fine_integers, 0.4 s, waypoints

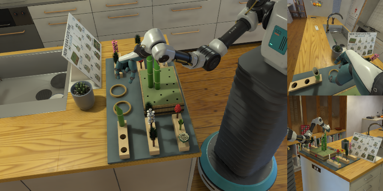R 698 -264 282, 38 22 -90, 50 -87 0, 28, tips 15 17 124, 15 76 125, 7 43 74, -10 40 66, -22 39 59. Base. Camera 1011 492 1054, -32 -60 -74, -85 52 -6
69845,-26409,28201,-28534,-7557,-6513,2755,1474,1718,12426,1479,7624,12524,654,4320,7402,-976,3989,6604,-2154,3936,5907,0,0,0

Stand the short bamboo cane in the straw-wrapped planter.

76095,-22803,18957,-23972,-13036,-7935,2769,1483,1696,12427,1444,7634,12522,654,4322,7412,-979,3982,6606,-2135,3937,5843,-8,-7,1
